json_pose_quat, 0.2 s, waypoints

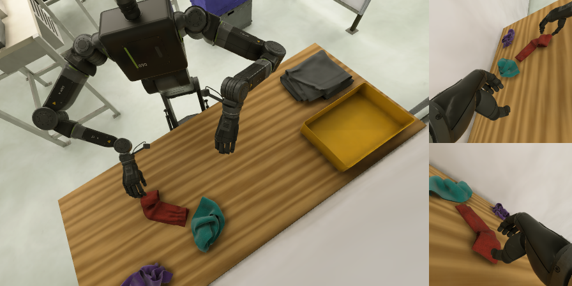R 524 -190 884, 45 4 -89, 89 8 45, 44, tips 15 17 124, 21 77 125, 4 76 125, -12 77 122, -28 79 110. L 464 227 1068, 0 0 -100, -85 53 0, 45, tips 15 -17 125, 21 -77 125, 4 -77 125, -13 -76 121, -27 -79 109. Base. Camera 793 225 1786, -42 -5 -91, 18 97 -14
{"right": {"position": [0.524, -0.190, 0.884], "rotation": [0.157, 0.657, 0.717, 0.173], "gripper": 0.044, "thumb": [0.015, 0.017, 0.124], "index": [0.021, 0.077, 0.125], "middle": [0.004, 0.076, 0.125], "ring": [-0.012, 0.077, 0.122], "little": [-0.028, 0.079, 0.110]}, "left": {"position": [0.464, 0.227, 1.068], "rotation": [0.001, -0.484, 0.875, 0.000], "gripper": 0.045, "thumb": [0.015, -0.017, 0.125], "index": [0.021, -0.077, 0.125], "middle": [0.004, -0.077, 0.125], "ring": [-0.013, -0.076, 0.121], "little": [-0.027, -0.079, 0.109]}, "base": [0.000, 0.000, 0.000]}

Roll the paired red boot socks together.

{"right": {"position": [0.517, -0.190, 0.884], "rotation": [0.173, 0.651, 0.714, 0.190]}, "left": {"rotation": [0.000, -0.485, 0.875, -0.001], "gripper": 0.044, "thumb": [0.015, -0.016, 0.124], "index": [0.021, -0.076, 0.125], "middle": [0.005, -0.077, 0.125], "ring": [-0.013, -0.077, 0.122], "little": [-0.028, -0.079, 0.110]}}
